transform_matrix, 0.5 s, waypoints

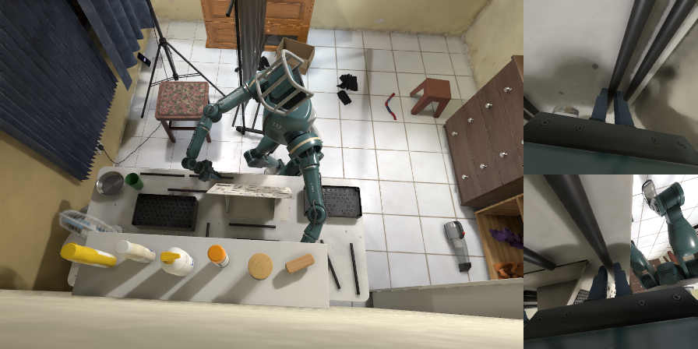R 460 33 28, -56 33 -76, -50 -86 0, 13. L 480 660 28, 42 -13 -90, 50 86 11, 13. Base. Camera 556 704 1582, -19 -34 -92, -89 45 2
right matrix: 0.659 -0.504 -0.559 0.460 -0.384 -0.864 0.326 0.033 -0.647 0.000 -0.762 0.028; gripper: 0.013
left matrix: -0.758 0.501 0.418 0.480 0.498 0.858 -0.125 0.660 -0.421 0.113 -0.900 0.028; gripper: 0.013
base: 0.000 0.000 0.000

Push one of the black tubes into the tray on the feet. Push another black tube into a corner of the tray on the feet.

right matrix: 0.712 -0.479 -0.513 0.455 -0.381 -0.878 0.291 0.030 -0.590 -0.011 -0.808 0.073; gripper: 0.000
left matrix: -0.695 0.576 0.430 0.450 0.602 0.794 -0.090 0.653 -0.393 0.197 -0.898 0.071; gripper: 0.000
